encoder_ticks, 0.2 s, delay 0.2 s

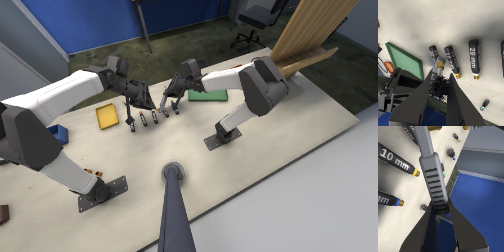R joints 14 -15 146 -6 68 60, 368 -119 101, 64 55 -54, 23 53 82, 21. L joints 40 14 95 45 61 17, 301 -23 121, -2 -62 -79, 49 68 -55, 27. Camera -102 -28 626, 42 -20 -88, -43 -90 0
2213,1883,3706,1980,2826,2735,21,2499,2213,3133,2556,2738,2239,27

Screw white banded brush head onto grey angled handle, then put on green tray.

2212,1883,3706,1973,2820,2730,16,2506,2209,3128,2570,2662,1737,26
